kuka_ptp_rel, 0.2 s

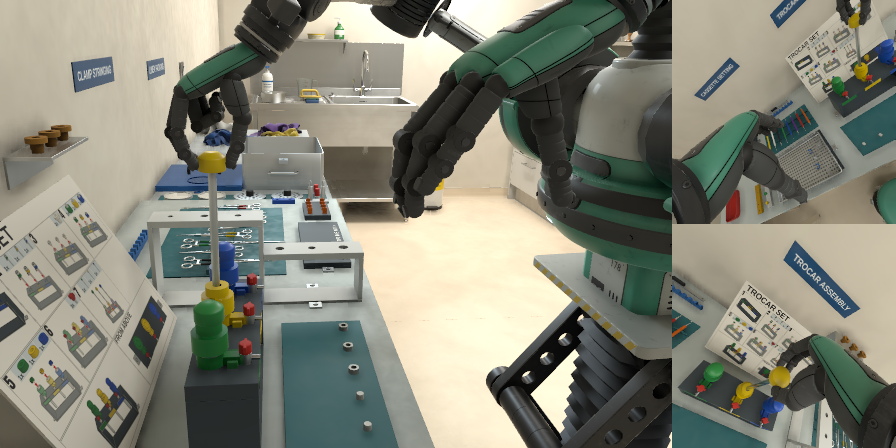R joints 127 22 -110 89 88 -69 67, 551 -19 339, 1 0 -100, 100 0 1, 26, tips 15 25 124, 24 67 125, 6 66 125, -10 43 56, -22 42 51. L joints 89 90 -44 138 94 -94 48, 324 276 377, 0 0 -100, -100 0 0, 96, tips 15 12 123, 21 -106 124, 4 -106 125, -13 -107 122, -28 -104 102. Torso joints 346. Base. Camera 476 653 483, -11 -94 -32, -99 11 2

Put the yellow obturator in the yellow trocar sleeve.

R: PTP_REL {A1 -1.58, A2 0.14, A3 -1.07, A4 1.52, A5 -2.28, A6 1.27, A7 2.59}
R: GRIP(11.6)
L: PTP_REL {A1 -0.03, A2 -0.11, A3 -0.02, A4 -0.06, A5 -0.08, A6 -0.04, A7 0.02}
